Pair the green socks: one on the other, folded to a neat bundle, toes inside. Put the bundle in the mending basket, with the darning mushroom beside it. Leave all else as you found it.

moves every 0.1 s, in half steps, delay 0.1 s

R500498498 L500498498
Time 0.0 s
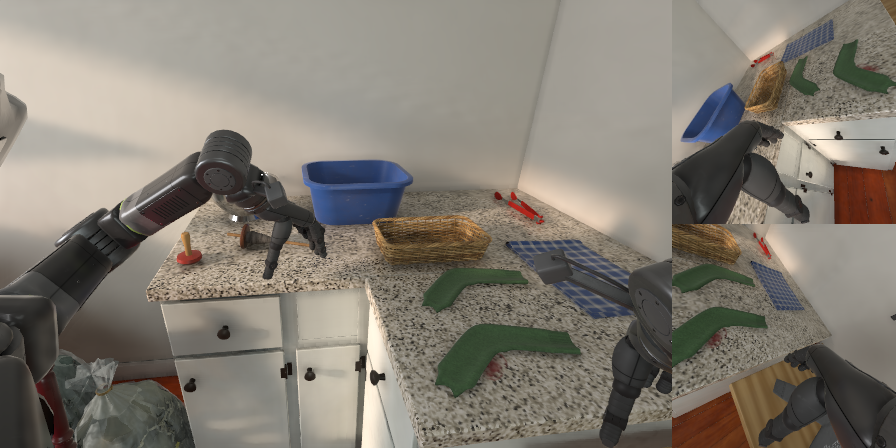C525 R583585320500600500574500567096t515488623i521606624m504606625r487607622l472604602e574572233 L485581387500600500426500433096t515512623i521394624m504394625r487393622l472396602e399571385

R500492498 L500492498
R497480497e498472492 L497482497e506494499
R497464497e495448487 L497466497e507484496
R497452497502500500500e493434485 L497452497502500500500e507472494
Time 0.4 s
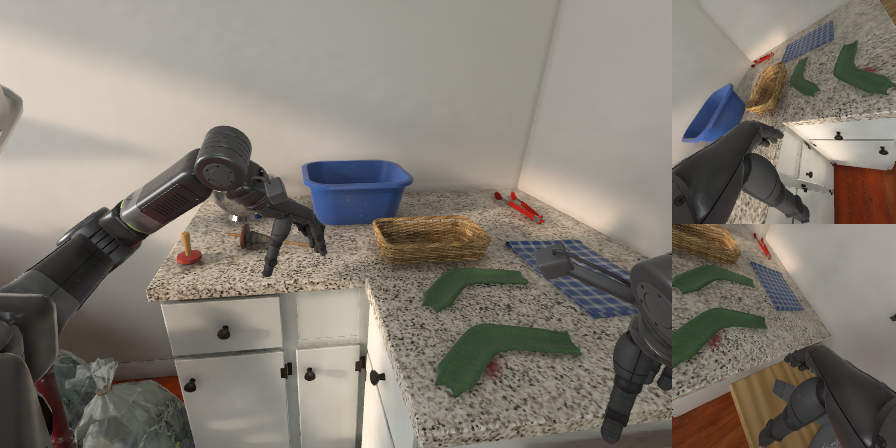C525 R583581320500600500574500567096t515488623i521606624m504606625r487607622l472604602e574567232 L485577387500600500426500433096t515512623i521394624m504394625r487393622l472396602e400570385

R499444496e492434490 L499444496e511466495
R499442496e492436493 L499442496e511464495
R500450498e493442495 L500448498e507464494
R500456500e493446495 L500456498500500500500e503464493
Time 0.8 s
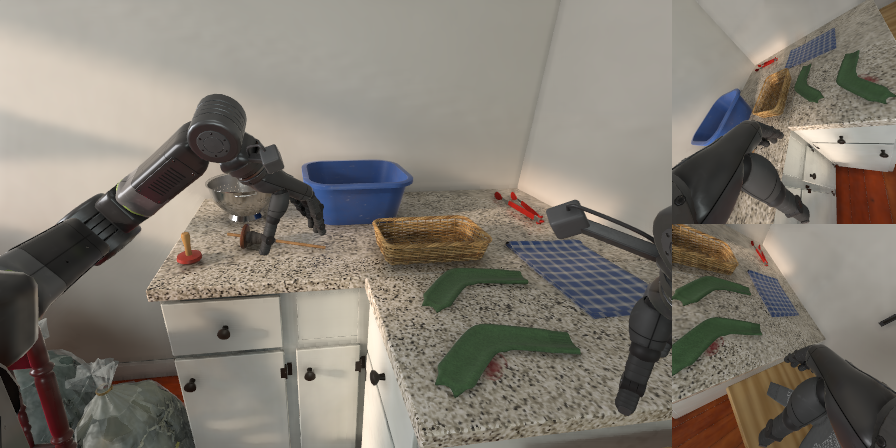C525 R583570319500600500574500567096t515488623i521606624m504606625r487607622l472604602e572554230 L484566387500600500426500433096t515512623i521394624m504394625r487393622l472396602e402562384

R500458498e493448495 L500458498e501462494
R500454498e493446495 L500454498e503460495
R500456498e495448495 L500454498e505462495
R500454498e495446497 L502454498e505462495
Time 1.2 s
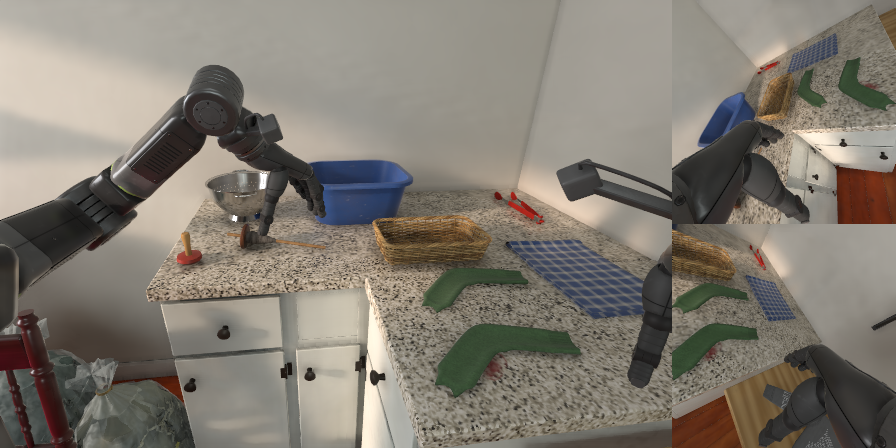C525 R583562320500600500574500567096t515488623i521606624m504606625r487607622l472604602e571543229 L484558387500600500426500433096t515512623i521394624m504394625r487393622l472396602e403554383

R500454498e495446497 L502454498e505460497
R500460498e495452497 L500458498e503466497
R502460498e498454498 L500458498500500500500e505468497
R502462498e497452497 L500462498e503468495
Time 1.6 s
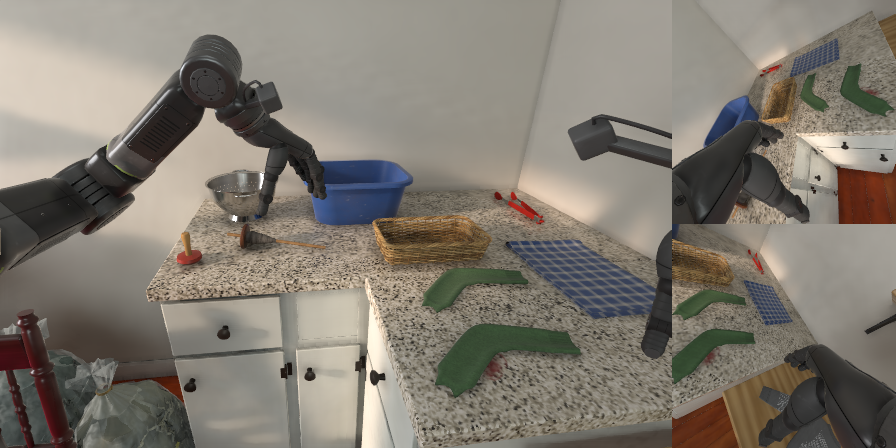C525 R583553320500600500574500567096t515488623i521606624m504606625r487607622l472604602e570533229 L485549387500600500426500433096t515512623i521394624m504394625r487393622l472396602e404547382

R500472498e499458496 L500472498e501476496
Re500476498 Le503492497
R499496496500500500500
hold
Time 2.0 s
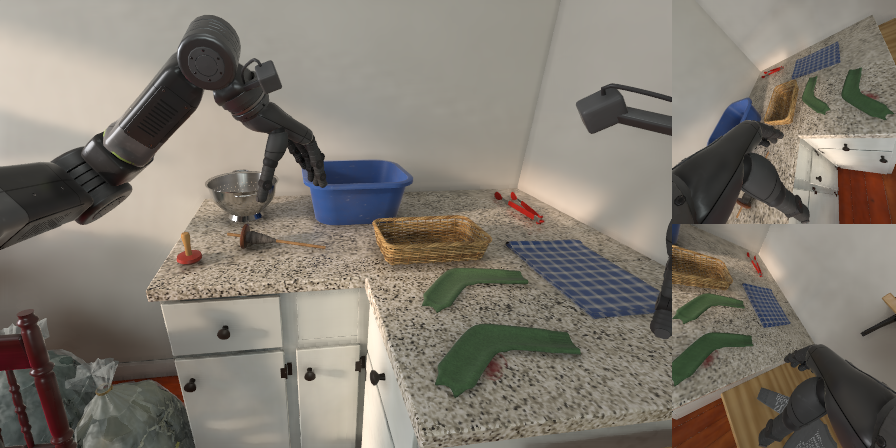C525 R583551320500600500574500567096t515488623i521606624m504606625r487607622l472604602e570527228 L485546387500600500426500433096t515512623i521394624m504394625r487393622l472396602e404544382

hold
hold
R498496498
B503501498
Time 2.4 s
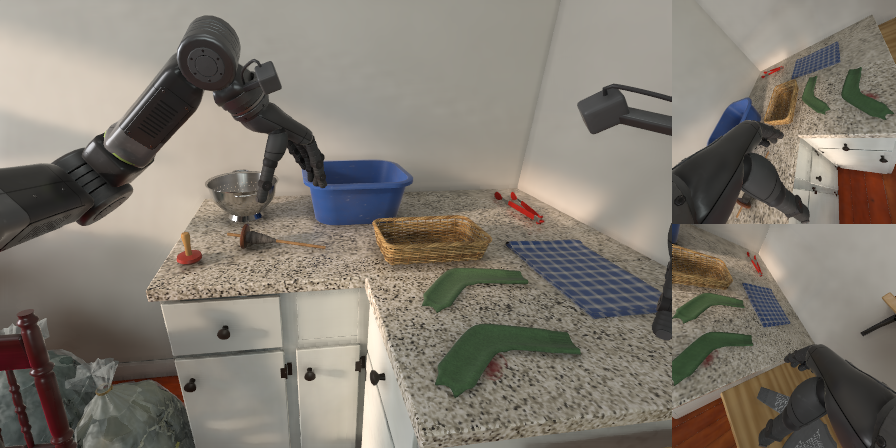C525 R583550320500600500574500567096t515488623i521606624m504606625r487607622l472604602e570527228 L485546387500600500426500433096t515512623i521394624m504394625r487393622l472396602e404544382

B512505490
B525510478
B538514468
B545516463
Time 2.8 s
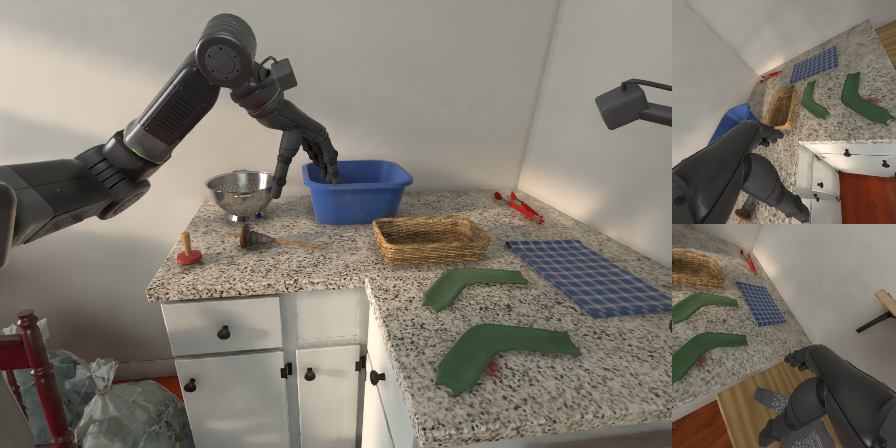C525 R593549320500600501579499562096t515488623i521606624m504606625r487607622l472604602e572527230 L499545395501600501421501438096t515512623i521394624m504394625r487393622l472396602e416544393

B547517461
B543515464
B533512472
B520507483
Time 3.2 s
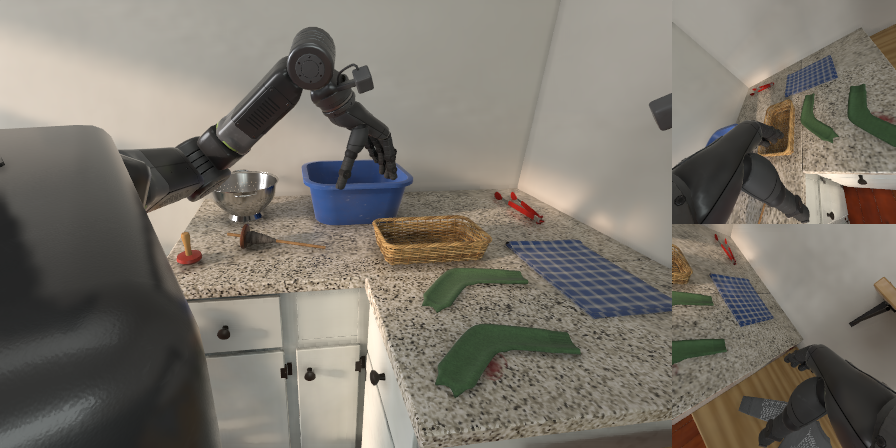C525 R608551324500600500584501554096t515488623i521606624m504606625r487607622l472604602e578527234 L521547407500600499416499446096t515512623i521394624m504394625r487393622l472396602e440544413

B508505492
B504511490
B509525480
B516538469
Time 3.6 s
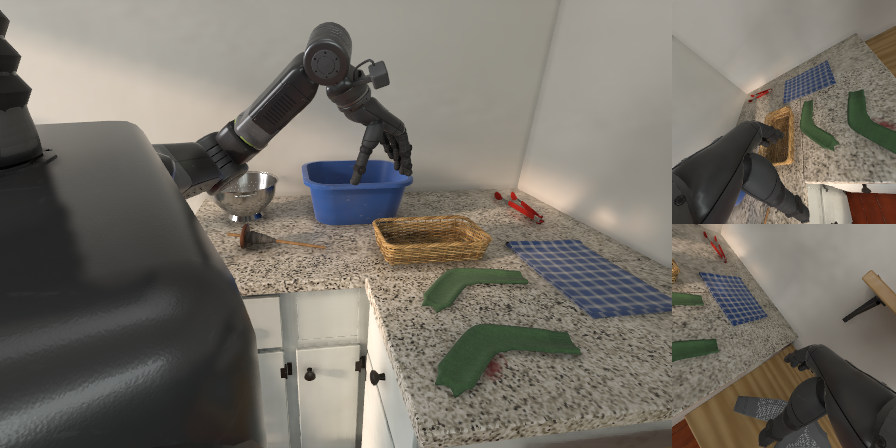C525 R608549320500600501586499551096t515488623i521606624m504606625r487607622l472604602e576527236 L524544406501600501414501449096t515512623i521394624m504394625r487393622l472396602e445544420

B520546462
L505508521 B521547461
B519542465
B514532473
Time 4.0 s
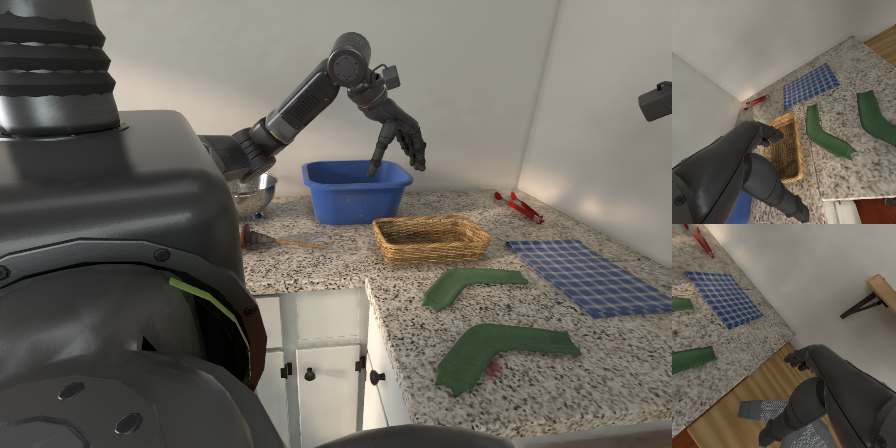C525 R609550331500600499591500541096t515488623i521606624m504606625r487607622l472604602e567527245 L536547425500600499409500459096t515512623i521394624m504394625r487393622l472396602e458544443

B507518484
hold
hold
hold
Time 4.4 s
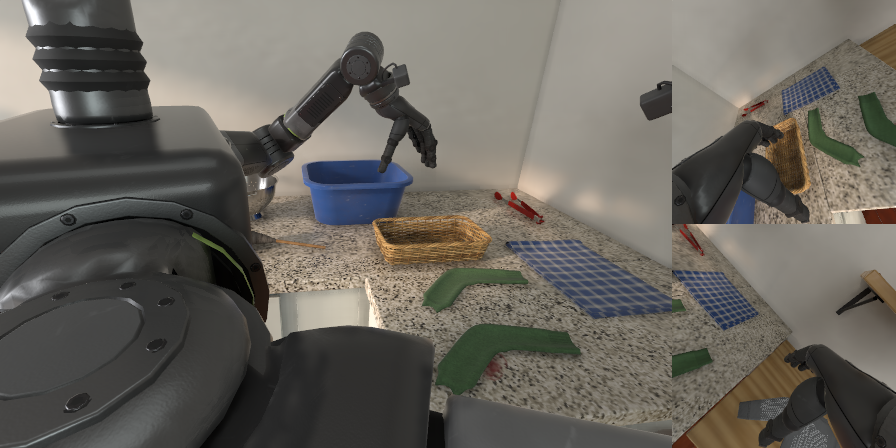C525 R609550328500600501592500538096t515488623i521606624m504606625r487607622l472604602e565527246 L539545425500600500408500462096t515512623i521394624m504394625r487393622l472396602e462544447

hold
hold
hold
hold
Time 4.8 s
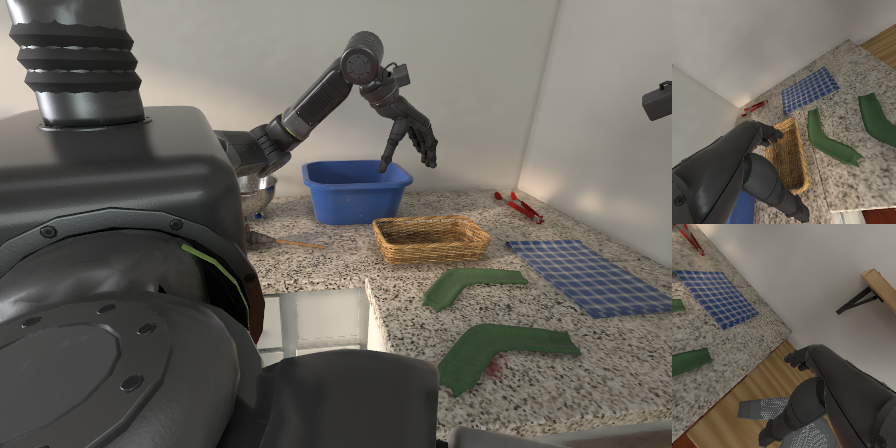C525 R609550330500600500592500538096t515488623i521606624m504606625r487607622l472604602e565527247 L539546426500600500408500461096t515512623i521394624m504394625r487393622l472396602e461544447

hold
hold
hold
hold
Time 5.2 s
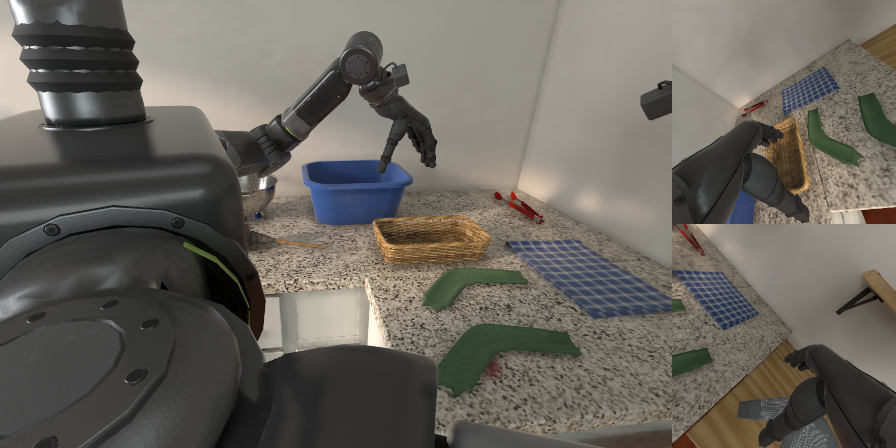C525 R609550329500600500592500538096t515488623i521606624m504606625r487607622l472604602e565527247 L539546426500600500408500461096t515512623i521394624m504394625r487393622l472396602e461544447

R498512482502494498500 L505516493500496500500t500495501i500505501m500506500r500506500l500504502
R496528462503488493500 L513538487502490498500t500489501i500511501m500511500r500511500l500508504
R496548433506482490500 L521564475502484498500t500489501i500512501m500512500r500512500l500508504
R494560415508476488500 L528578467502478498500t500487500i500512500m500512500r500512500
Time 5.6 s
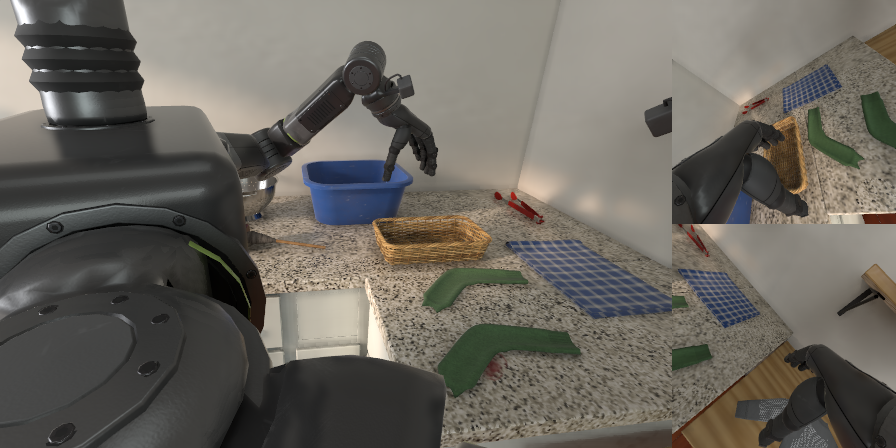C525 R609555323504600502589496545096t515488623i521606624m504606625r487607622l472604602e562531237 L541553424501600500410501456084t515503624i521405626m504404625r488403622l472402606e462548447

R495566405509474486500 L531588464502476498500t500488500i500511500m500512500r500512500l501506503
R494564409509474486500 L532588468503476497500t500488500i500511500m500512500r500512500l501509503
R494554428508478490500 L530590471503476497500t500494500i500502500m500502500r500506500l500510502
R495538450505484493500 L530590471502476498500t501479498i500510499m500505499r500505500l500509501
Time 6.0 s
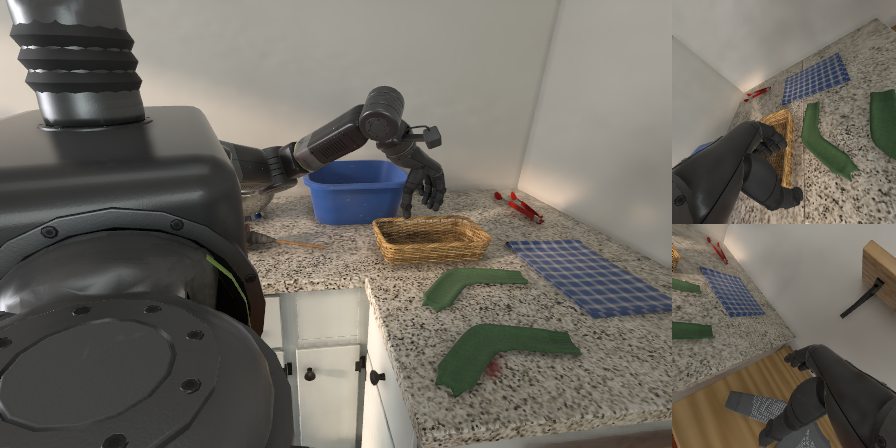C525 R608568305512599509579485559096t515488623i521606624m504606625r487607622l472604602e550538216 L548571417502600502419503441058t515490624i521417626m504416625r488417622l473412609e467557442

R496520474 L531592473502476498500t500497500i500503500m500503500l500504500
R498506490502496498500 L531592473503476497500t500488499i500508500m500506500l500502500
R498498500 L530592471503476495500t499507500i500498500m500502500e531544463
R498496500500500500500 L530588471501476496500t500506500
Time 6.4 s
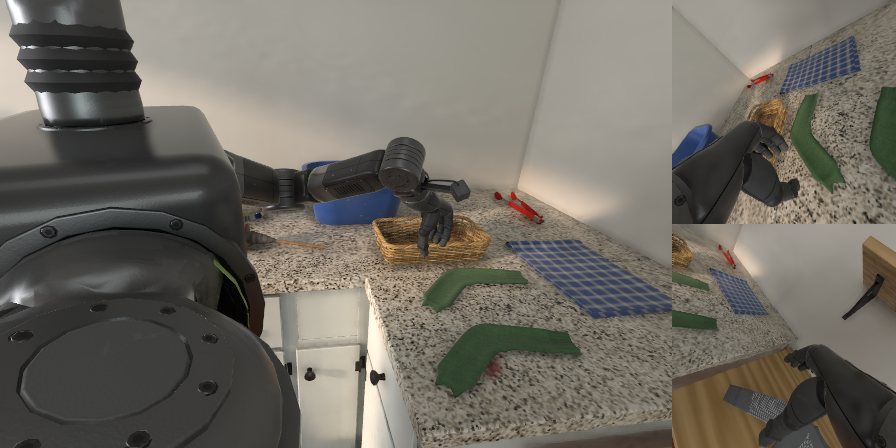C525 R608571302514598511576482563096t515488623i521606624m504606625r487607622l472604602e547538212 L555591411503600504431505428043t515479624i521423625m504420625r488419622l473417609e474567435

R496498501 L523572476502480498500i500497500
L515552482502486498500
L507526492
L502510498
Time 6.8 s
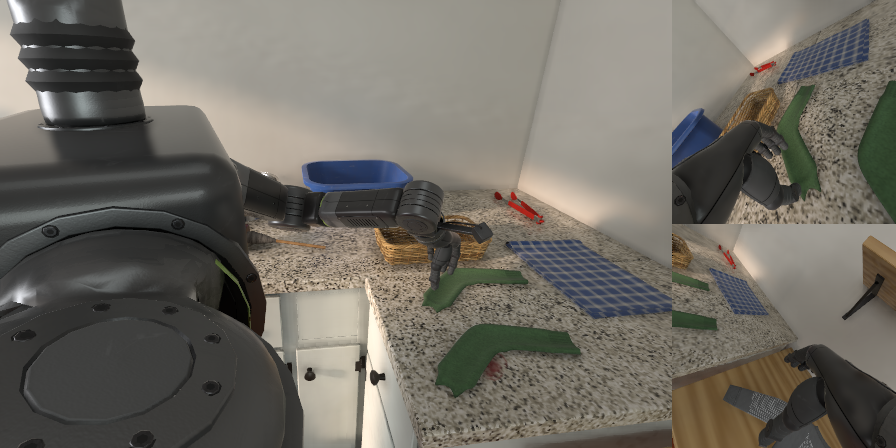C525 R608571302514598511576482562096t515488623i521606624m504606625r487607622l472604602e547538212 L559602407504600505439507421052t515487624i521419625m504420625r488419622l472417609e477573429

L498498500500500500500
hold
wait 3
R496496501 L497496503
hold
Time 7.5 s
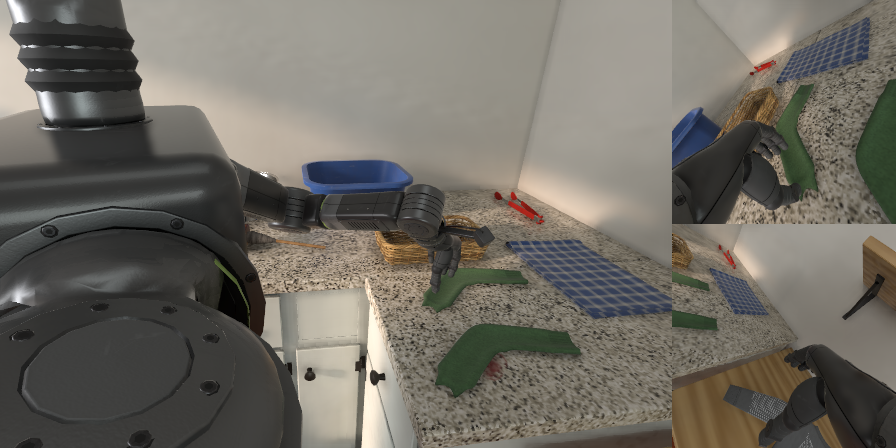C525 R608571302514598511576482562096t515488623i521606624m504606625r487607622l472604602e547538212 L559602407504600505439507421052t515487624i521419625m504420625r488419622l472417609e478573429

hold
R497496503
hold
hold
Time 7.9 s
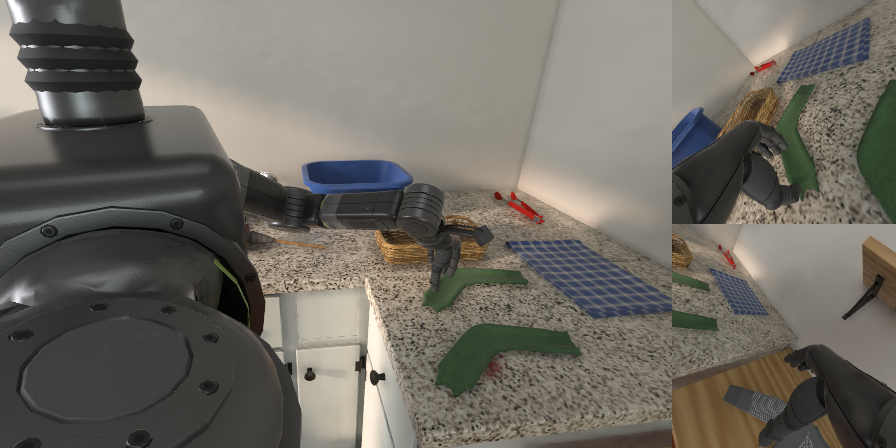C525 R608571302514598511576482562096t515488623i521606624m504606625r487607622l472604602e547538212 L559602408504600505439507421052t515487624i521419625m504420625r488419622l472417609e478573429

L492522500
L488546501
L488558501
L492550502
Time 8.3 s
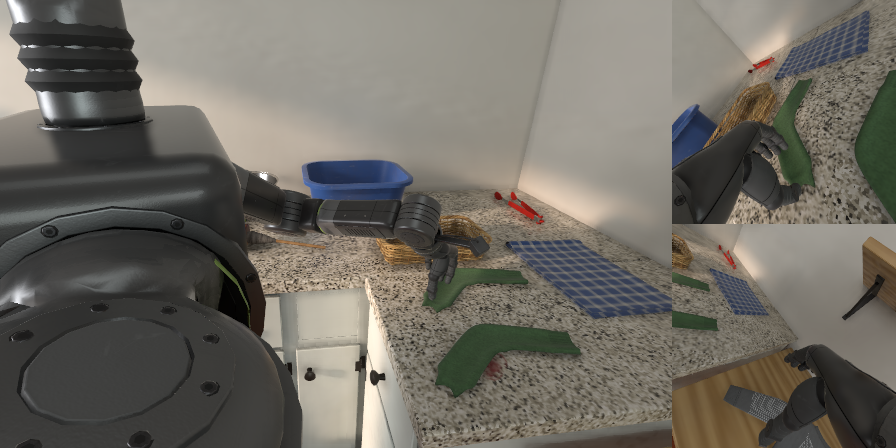C525 R608571302514598511576482562096t515488623i521606624m504606625r487607622l472604602e547538212 L558609408504600505439507421052t515487624i521419625m504420625r488419622l472417609e475576429

L494544499e489512498
L496536501e493508497
L496522501e496504499
hold
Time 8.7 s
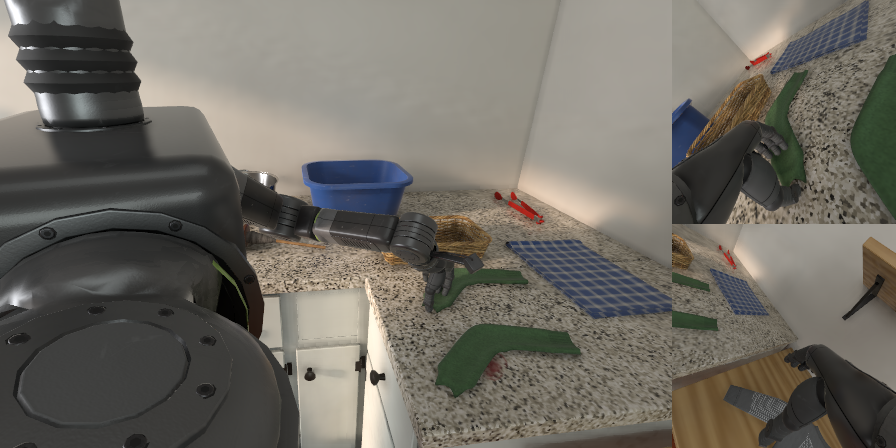C525 R608571302514598511576482562096t515488623i521606624m504606625r487607622l472604602e547538212 L558615407505600505439507421053t515487624i521419625m504420625r488419622l472417609e473577428

Lt501499501
hold
hold
R500498502 L499516504r500505500l500504500
L500516508t501495500i500503500m500501500r500506500l500506500
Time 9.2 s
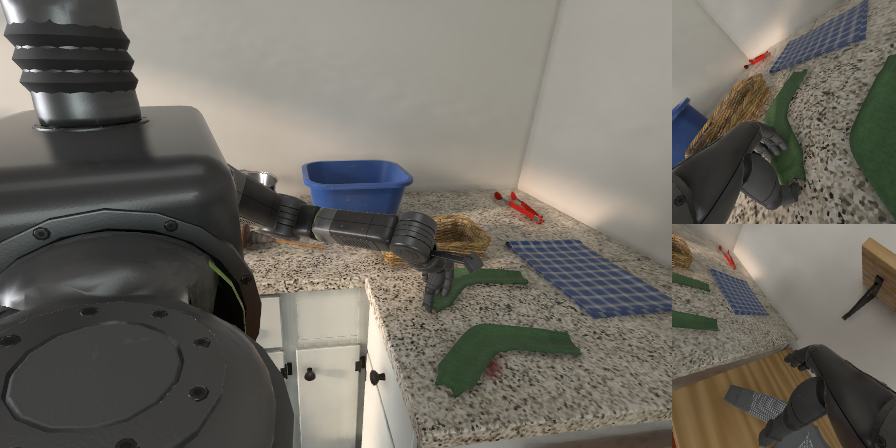C525 R608571302514598511576482562096t515488623i521606624m504606625r487607622l472604602e547538212 L558615407504600504438506421052t515486624i521419625m504420625r488419622l472417609e473577429

L502516510t501490500i500505500m500502500
L502514510t501489499
L503514512504498499500t502484499i500506500m500503500r500501500l500501500
L503512514t502486499i500503499r500501500l500501500
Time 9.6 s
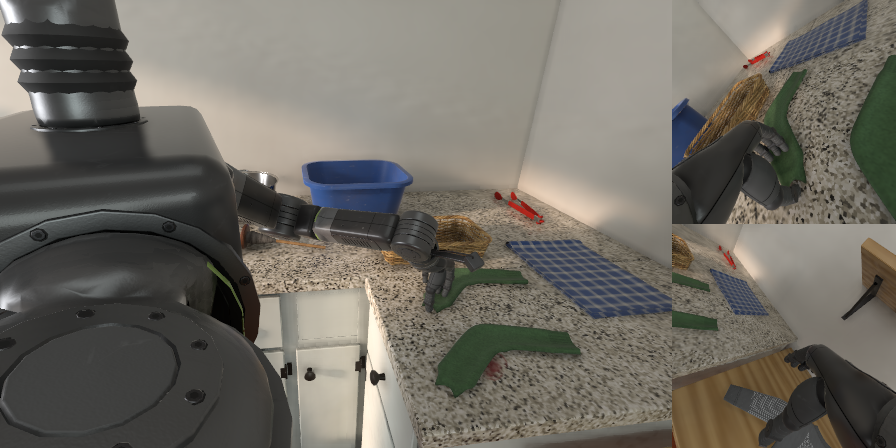C525 R608571301514598511576482562096t515488623i521606624m504606625r487607622l472604602e547538212 L558615408504600504438505422049t514487624i521425625m504422625r488425622l472423609e474577429

L505512515t502483498i500504499m500503500r500502500l500502500
L505512515t501488499m500503500r500503500l500503500
L505510513t501485498i500504500m500504500r500504500l500503500
L505508513t501487498i500504500m500504500l500503500
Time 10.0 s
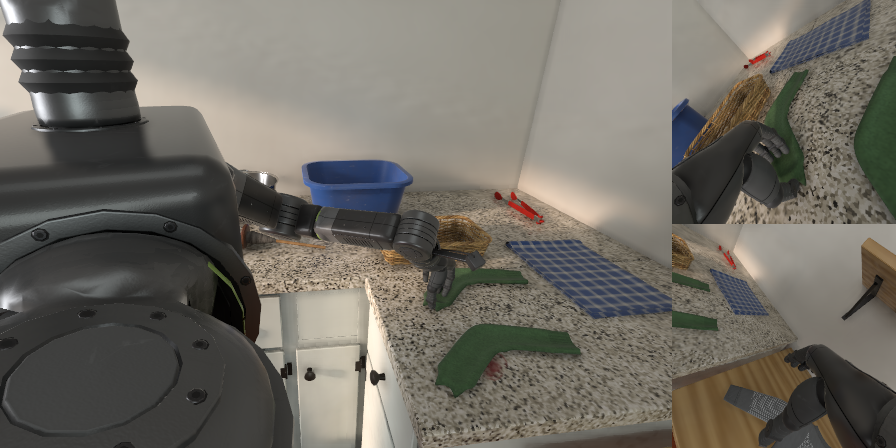C525 R608571302514598511576482562096t515488623i521606624m504606625r487607622l472604602e547538212 L559615409504600504439506421038t515479624i521428624m504425625r488427622l472425609e474577429

L505508513t501487498i500504500m500504500r500503500l500503500
L505506511t501490498i500505499m500504499r500504500l500504500
L502502510t500493499m500503499r500504500l500504500
L502502508t500495500i500503500m500503500r500504500l500504500
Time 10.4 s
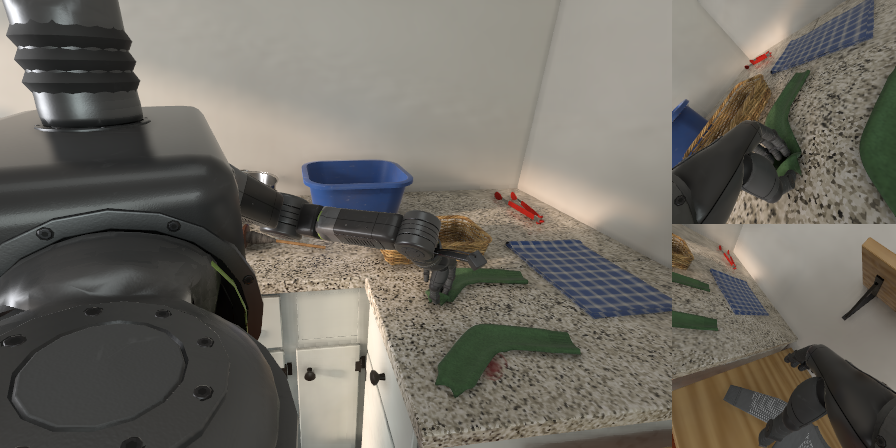C525 R608571302514598511576482562096t515488623i521606624m504606625r487607622l472604602e547538212 L560616411504600505439507421019t516466622i521434624m504431624r488432622l472429609e474576429

Lt500496500i500502500r500503500l500503500
L499500504i500502500m500502500r500503500l500503500
Lt500496499i500503500m500503500r500503500l500504500
Li500503500r500503500
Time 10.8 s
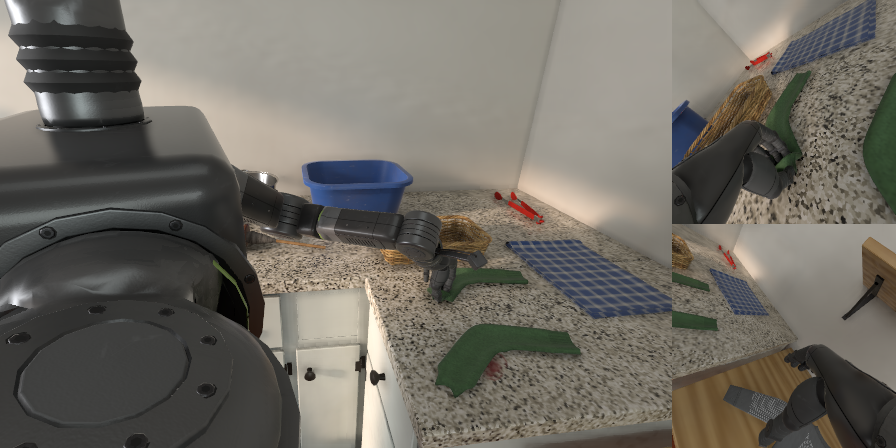C525 R608571302514598511576482562096t515488623i521606624m504606625r487607622l472604602e547538212 L561616412505600505439507421011t516462621i521438624m504434624r488436622l472433609e474576429

Lt500497499i500503500m500503500
L498494500t500497500r500503500l500502500
L498484500i500502500m500502500
L501470504t500498500i500502500l500502500
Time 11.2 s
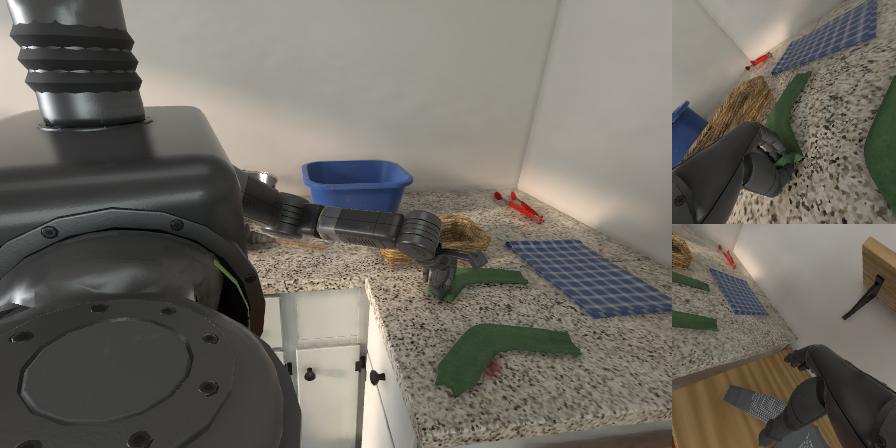C525 R608571302514598511576482562096t515488623i521606624m504606625r487607622l472604602e547538212 L561614412504600506439507421004t516458621i521441624m504438624r488440622l472437609e474576429

L506456507t500497499i500503499m500502500r500502500l500503500
L510444510m500502500r500502500
L513432513m500502500
L518418517498500500500e527462510
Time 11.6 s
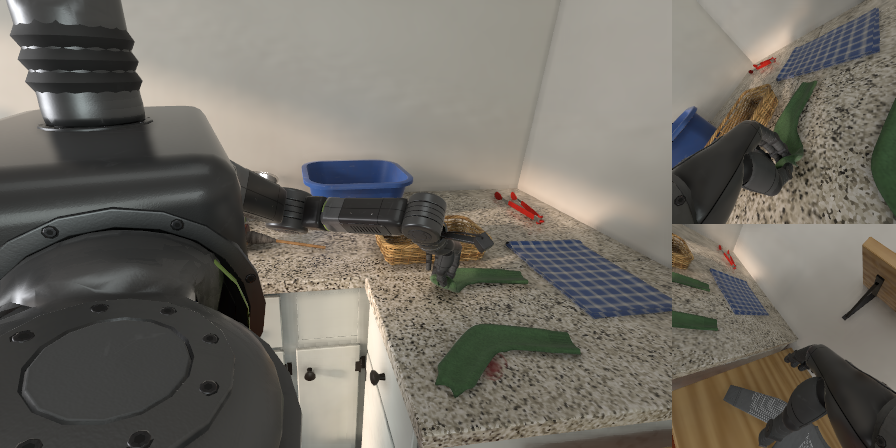C525 R608571302514598511576482562096t515488623i521606624m504606625r487607622l472604602e547538212 L563604414504600506439507421002t516458621i521442623m504440624r488442622l472440609e477572430

L520406518i500503500m500501500r500501500e533454509
L525400521t500497499e536452506
L527396523m500501500l501501500e539450502
L530396524502500500500t500496499i500504499r500501500e541448499
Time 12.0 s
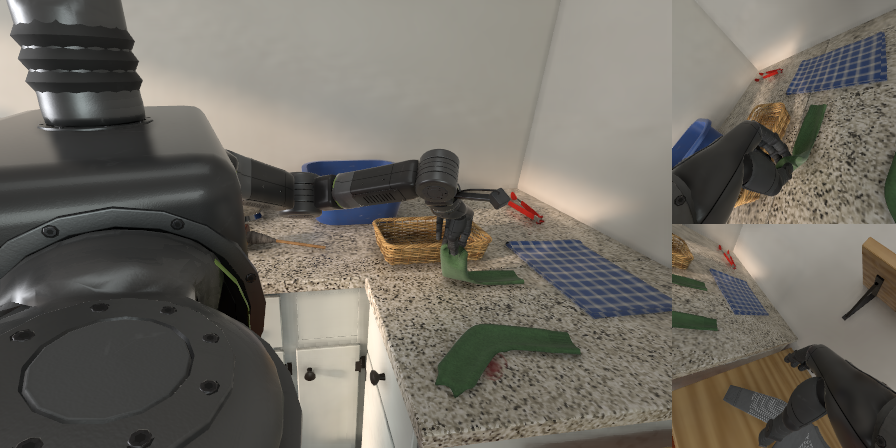C525 R608571302514598511576482562096t515488623i521606624m504606625r487607622l472604602e547538212 L569582419504600505439506421002t516458621i521442624m504441624r488442622l472440609e484563431

L530396524m500502500l500502500e540444497
L529396522503500497500r500501500
L531394522t500495499r500501500
L532400517503502497500i499504499r500501500
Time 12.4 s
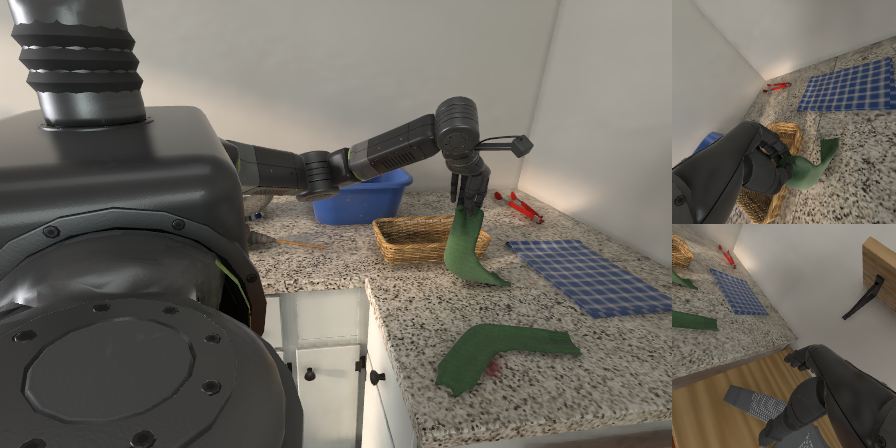C525 R608571302514598511576482562096t515488623i521606624m504606625r487607622l472604602e547538212 L575564423505600507439508421001t516458621i521442624m504442624r488443622l472442609e492551430

L535406511503504497500i499505499m500501500r500501500
L539418500505510495500m500502500r500501500l500501500
L543428491505514495500t500494498i500506498r500502500
L546442476505518495500i500506498m500502500l500502500
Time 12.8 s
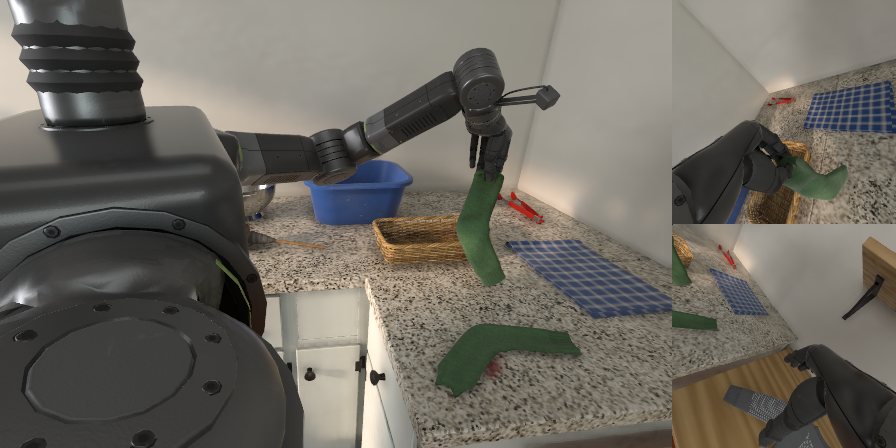C525 R608571302514598511576482562096t515488623i521606624m504606625r487607622l472604602e547538212 L584547423508599509435512425000t516457622i521442625m504443624r488445622l472443609e500541426

L550454465505522495500m500502499
L552470450505526493500e528476471
L555482441505530493500t500493498i500507498
L552492439503530493500
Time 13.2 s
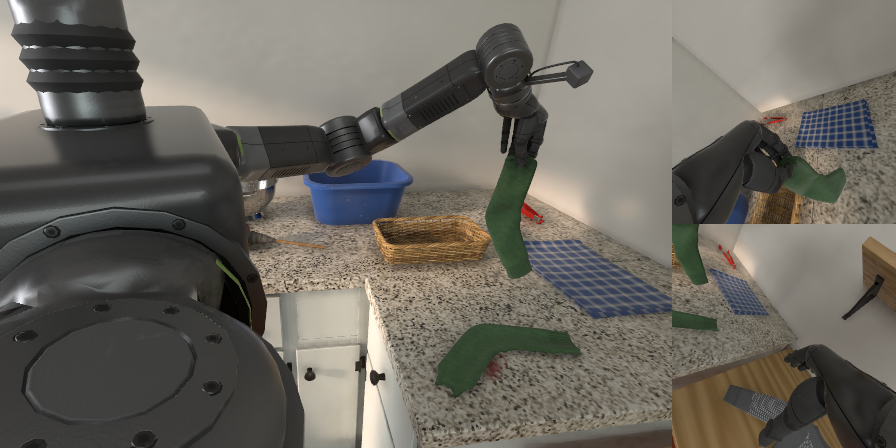C525 R608571302514598511576482562096t515488623i521606624m504606625r487607622l472604602e547538212 L595540414513599510423516438000t516457622i521442625m504443624r488446622l472444609e506535420

L547498443503530495500r500501500
L538500451503526495500m500502500l501501500
L530500459503520495500t500493497
L522500469501514496500r500501500
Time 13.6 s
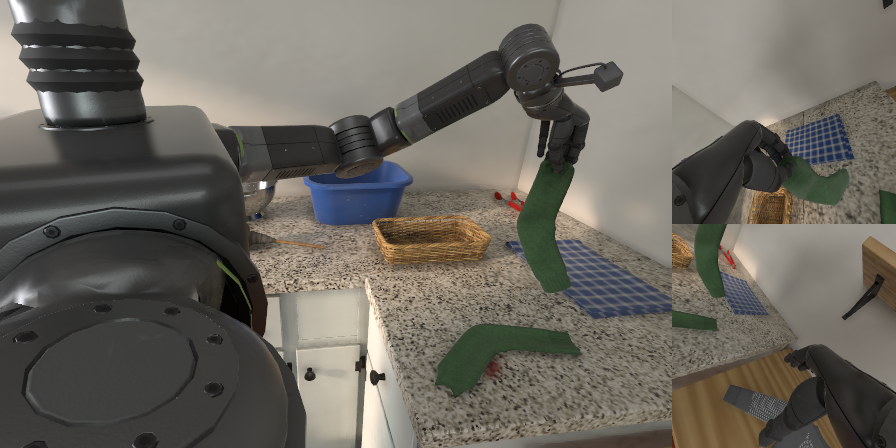C525 R608571302514598511576482562096t515488623i521606624m504606625r487607622l472604602e547538212 L605540403517598510414520454000t516457622i522442625m504443625r488447622l473445609e511535414

L516498478501510496500t500492497i499508497m500503499l500501500
L506498490500506498500
hold
L496498501
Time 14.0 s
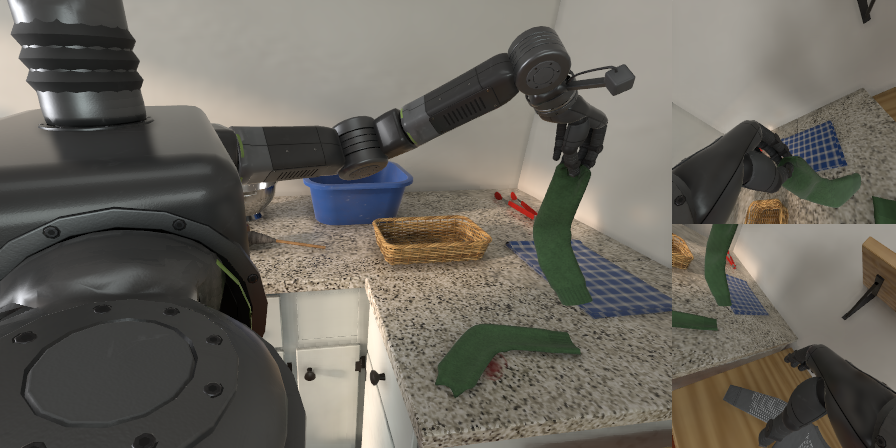C525 R608571302514598511576482562096t515488623i521606624m504606625r487607622l472604602e547538212 L607540400519598509412521458000t516457622i521442625m504444625r488448622l473446609e512535413

hold
hold
hold
hold
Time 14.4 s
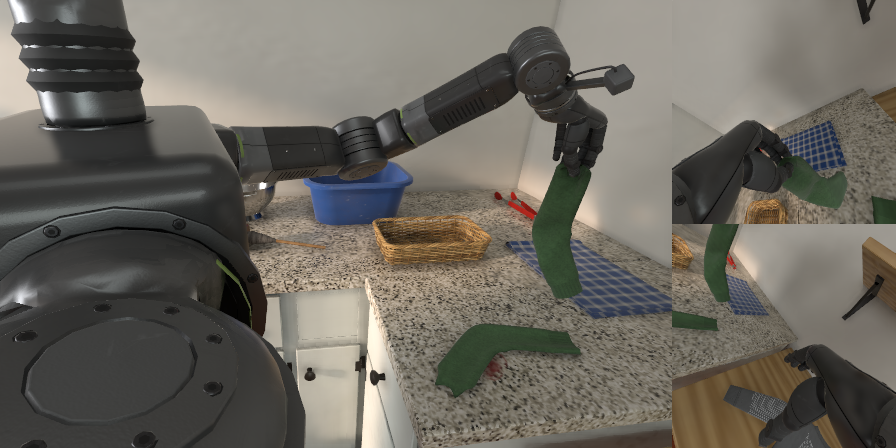C525 R608571302514598511576482562096t515488623i521606624m504606625r487607622l472604602e547538212 L607541400519598509412521458000t516457622i521442625m504444625r488448622l473446609e512535413

hold
hold
hold
hold
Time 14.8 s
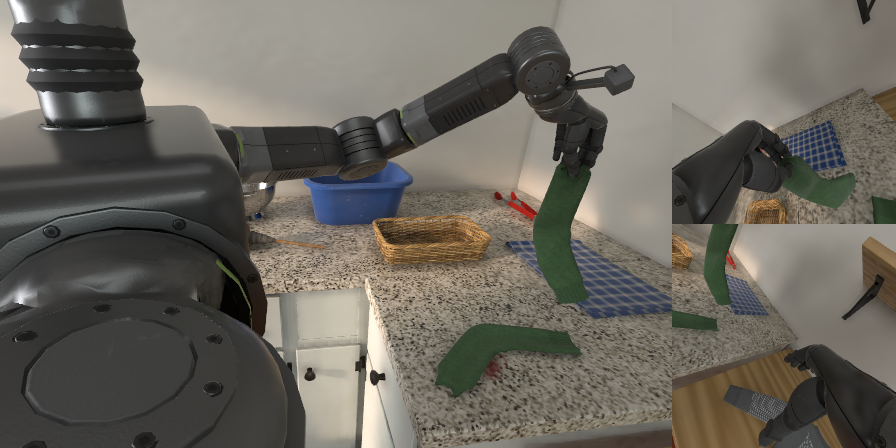C525 R608571302514598511576482562096t515488623i521606624m504606625r487607622l472604602e547538212 L607541400519598509412521458000t516457622i521442625m504444625r488448622l473446609e512535413

hold
hold
hold
hold
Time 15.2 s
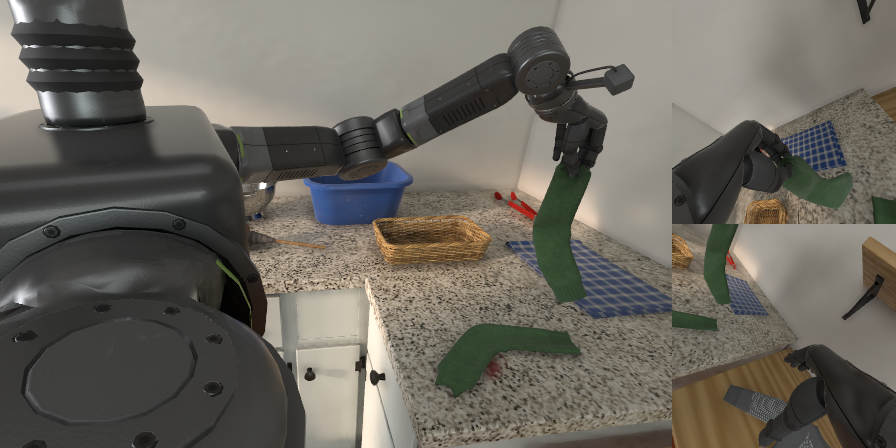C525 R608571302514598511576482562096t515488623i521606624m504606625r487607622l472604602e547538212 L607541400519598509412521458000t516457622i521442625m504444625r488448622l473446609e512535413

hold
hold
hold
hold
